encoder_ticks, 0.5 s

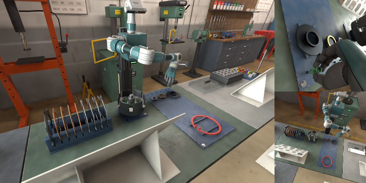R joints 85 -13 -101 87 -108 116 -39, 409 156 45, -12 -13 -98, 70 -71 0, 7, tips 14 36 124, 24 58 126, 6 57 124, -10 41 57, -22 41 52. Torso joints 696. Base. Camera 1119 -559 524, -75 44 -49, 50 87 2
3018,1898,900,3034,814,3365,1599,7,14,36,124,24,58,126,6,57,124,-10,41,57,-22,41,52,696,0,0,2048

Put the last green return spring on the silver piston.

3155,2062,865,3148,983,3331,1696,0,16,45,121,22,51,123,6,54,123,-10,43,56,-22,42,51,695,0,0,2048
